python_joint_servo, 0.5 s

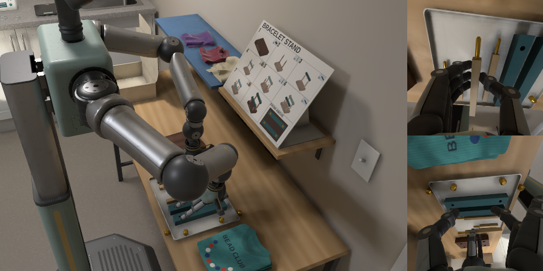R joints 92 75 -122 120 -52 -3 -49, 374 -309 116, 0 27 -96, -100 1 1, 60, tips 0 -40 145, 23 102 130, 0 38 146, -23 103 129. L joints 81 -10 -114 84 -66 -7 -85, 397 -111 67, 0 0 -100, 2 -100 0, 9, tips 0 15 143, 23 -13 146, 0 -12 146, -23 -12 146. Torso joints 845. Base. Camera -17 -1105 1113, 33 72 -61, 92 -39 3
right.servo_j([1.597, 1.301, -2.126, 2.099, -0.915, -0.044, -0.852])
right.gripper.move(0.060)
right.move_thumb(0.000, -0.040, 0.145)
right.move_index(0.023, 0.102, 0.130)
right.move_middle(0.000, 0.038, 0.146)
right.move_ring(-0.023, 0.103, 0.129)
left.servo_j([1.409, -0.169, -1.994, 1.461, -1.158, -0.124, -1.481])
left.gripper.move(0.009)
left.move_thumb(0.000, 0.015, 0.143)
left.move_index(0.023, -0.013, 0.146)
left.move_middle(0.000, -0.012, 0.146)
left.move_ring(-0.023, -0.012, 0.146)
torso.move(0.845)
base.move(0.000, 0.000, 0.000)

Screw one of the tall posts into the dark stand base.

right.servo_j([1.597, 1.301, -2.126, 2.099, -0.915, -0.044, -0.853])
right.gripper.move(0.061)
right.move_index(0.023, 0.103, 0.129)
left.servo_j([1.495, -0.028, -1.910, 1.700, -1.243, -0.128, -1.248])
left.gripper.move(0.000)
left.move_thumb(0.000, -0.020, 0.121)
left.move_index(0.023, 0.009, 0.136)
left.move_middle(0.000, 0.008, 0.136)
left.move_ring(-0.023, 0.008, 0.136)
